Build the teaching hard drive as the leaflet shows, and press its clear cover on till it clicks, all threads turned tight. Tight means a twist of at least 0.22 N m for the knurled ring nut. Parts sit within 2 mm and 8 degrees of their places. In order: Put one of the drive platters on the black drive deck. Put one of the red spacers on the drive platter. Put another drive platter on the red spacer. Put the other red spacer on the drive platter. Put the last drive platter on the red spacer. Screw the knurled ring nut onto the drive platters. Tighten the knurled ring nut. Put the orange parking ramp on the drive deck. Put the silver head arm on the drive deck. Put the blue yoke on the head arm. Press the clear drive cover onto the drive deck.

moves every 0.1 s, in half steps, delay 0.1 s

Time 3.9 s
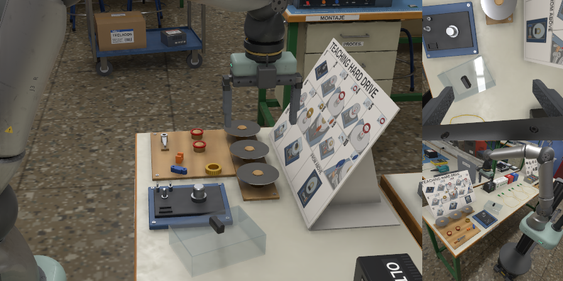C527 R526617500500600500599500511110e451538454

hold
B504500500
B511500500
B515500500
B511500500
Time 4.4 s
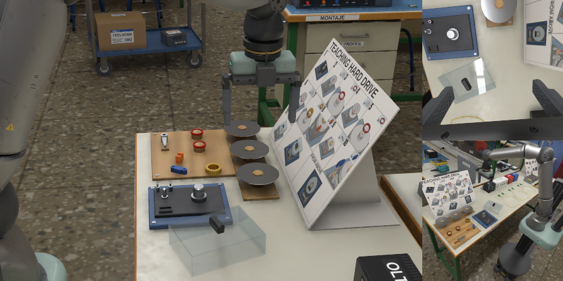C527 R526617503500600500599500511110e451538456

hold
hold
hold
hold
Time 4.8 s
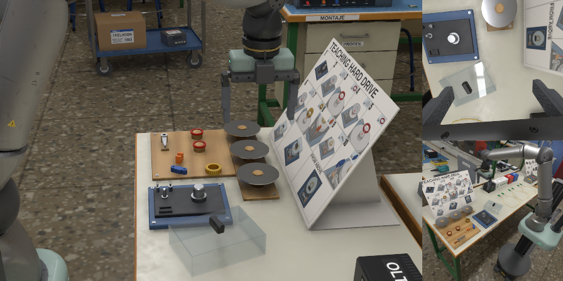C527 R526617505500600500599500511110e451538459

hold
R502520514
R503544533
R504564549
R504574558
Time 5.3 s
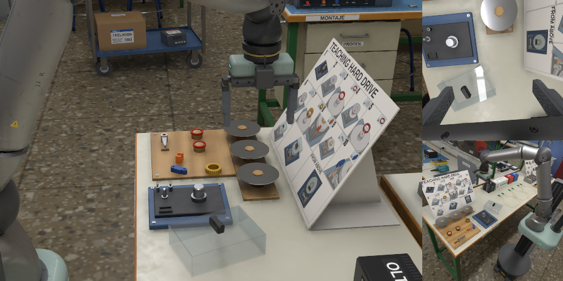C527 R526622508500600500599500511110e453539460

R507582562
R508586564
R507584566
R505584565
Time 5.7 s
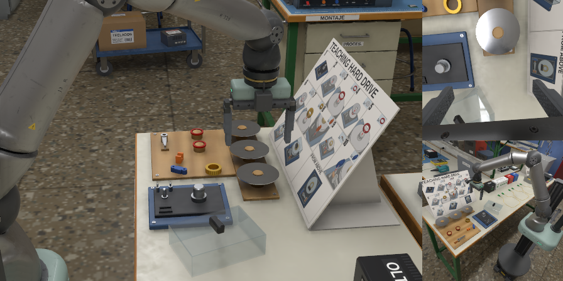C527 R528639522500600500599500511110e463546469

R505580561
R504570554
R504552540
R503534526
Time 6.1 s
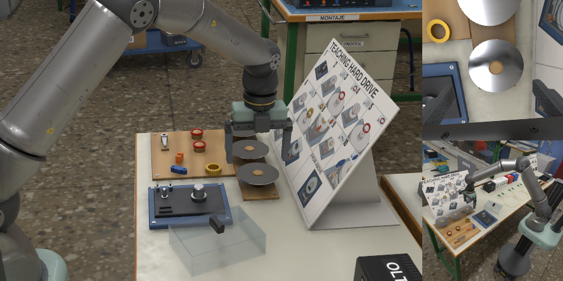C527 R529657535500600500599500511110e471556479

R501516512
R501506503500498500500
hold
hold
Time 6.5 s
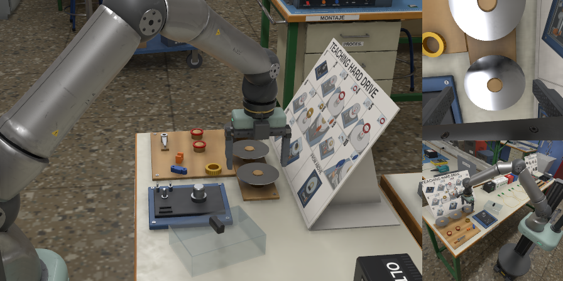C527 R529662539500600500599500511110e473560483

R501510498
R504522497500502500500
R505526498
R503522499
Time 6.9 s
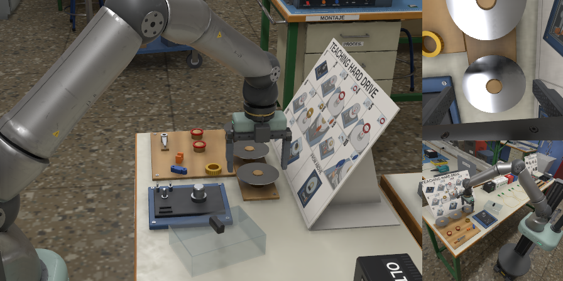C527 R529664538500600500599500511110e474561483

R500512500
hold
hold
R500500500500500500478
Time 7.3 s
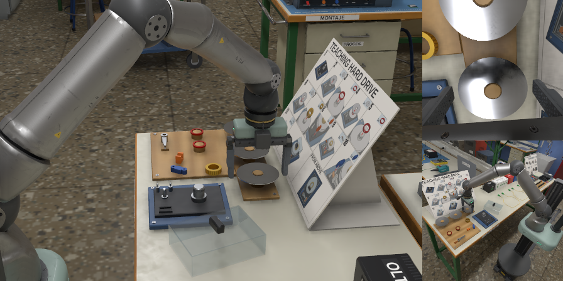C527 R530667538500600500599500511110e475562484

hold
hold
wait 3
R500492500
R496482498
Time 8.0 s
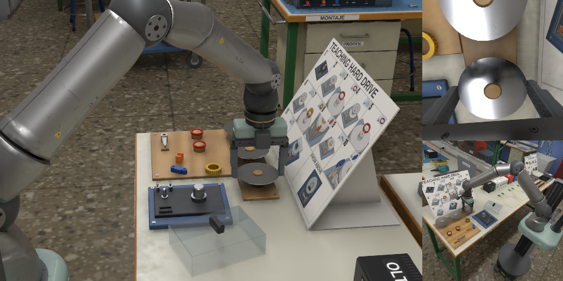C527 R530667538500600500599500511094e475562484

R481474488
R463472477
R443476467
R429486459e458450463
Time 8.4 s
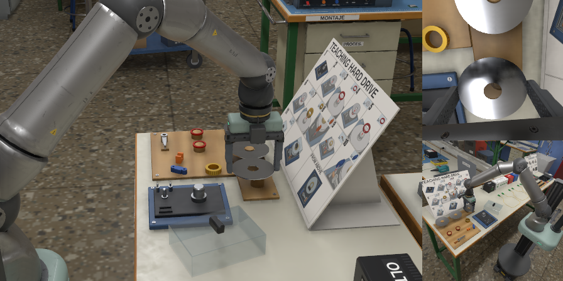C527 R525662536500600500599500511094e471557481

R422494454e456454464
R425498453
R428502457
R433504459
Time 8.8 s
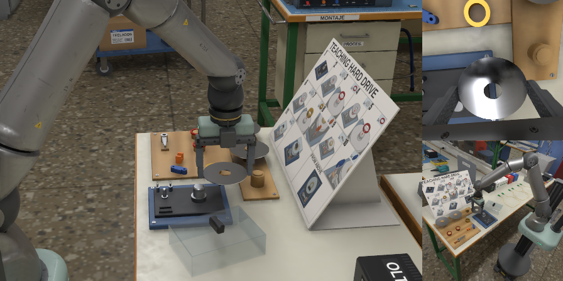C527 R511660527500600500599500511094e461546473

R450506470
R467508481
R484506492
hold
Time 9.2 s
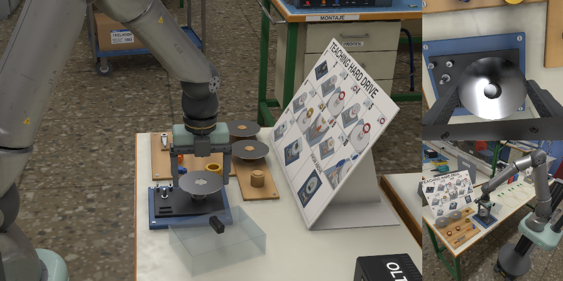C527 R498662519500600500599500511094e454541470

hold
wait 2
R501502498
R501506498
R501510498
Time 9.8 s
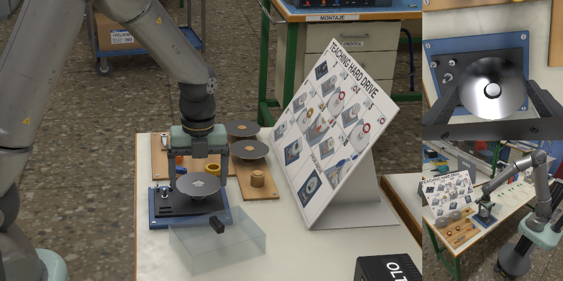C527 R497662519500600500599500511094e454541470

R500510500
R500510500
R500512500
R500512500
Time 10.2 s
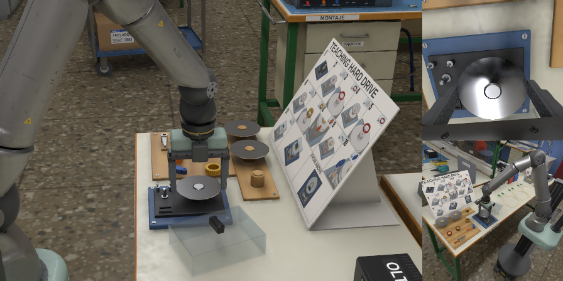C527 R497664518500600500599500511094e455542470

R500510500
R500510500
R500510500
R500510500
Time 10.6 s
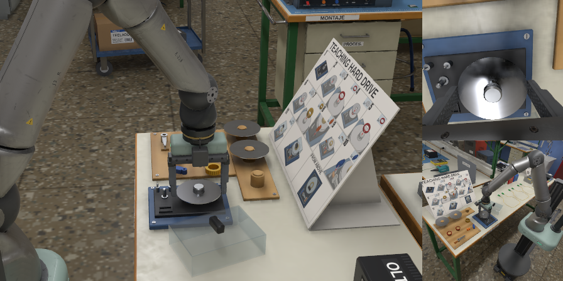C527 R497667518500600500599500511094e456543471

R500510500
hold
R500502500
hold
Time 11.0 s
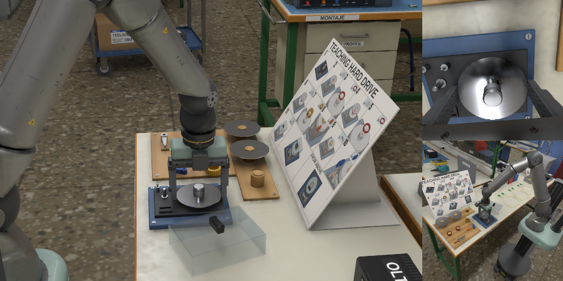C527 R497669518500600500599500511094e457544472

hold
R500502500500500500511
hold
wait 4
R500470500
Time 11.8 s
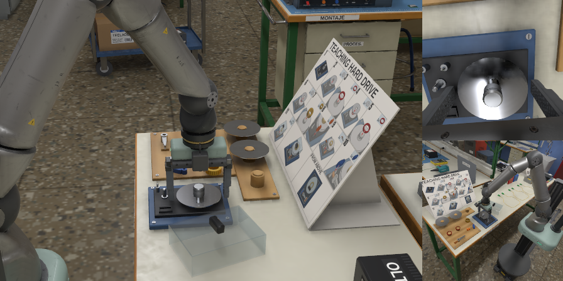C527 R497669518500600500599500511105e457544472

R500446504500500500460
R500454522500500500460
R500476545500500500460
R499490569500500500487
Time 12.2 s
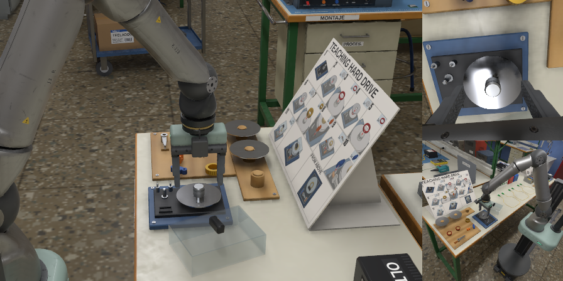C527 R497661520500600500599500511065e453541470

R498494584
R500498592
R500500592
R498502593
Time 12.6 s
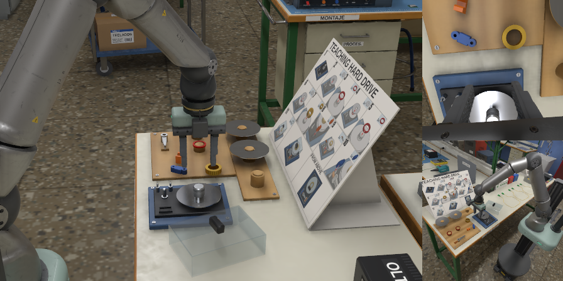C527 R497659538500600500599500511052e456546479

R498502593e519536550
R499500594e518540549
R500500592
R498504589
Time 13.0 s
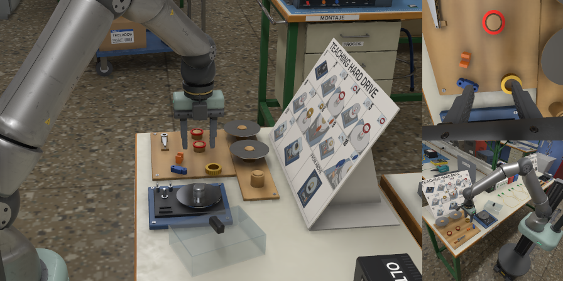C527 R497659559500600499599500511052e460554491

R499508578
R500512558
R499516538
R500512518
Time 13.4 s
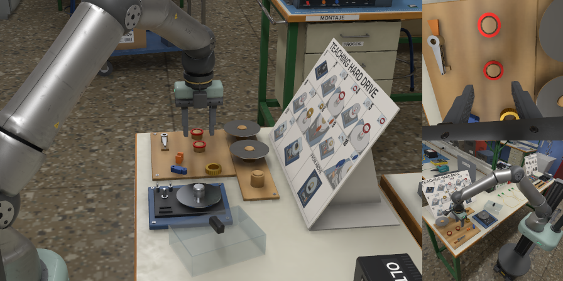C527 R496661576500600499599500511052e461564502

hold
R500500500
hold
R500504500
R502520501
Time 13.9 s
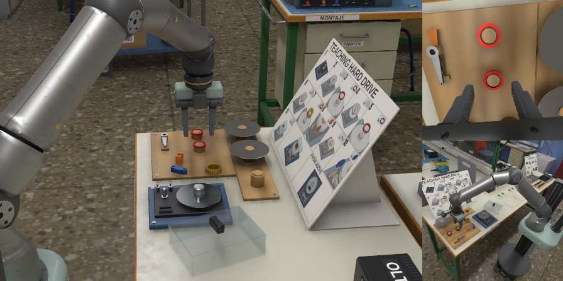C527 R496662578500600500599500511052e462566504

R502538501
R501534503
R499520502
R500510500
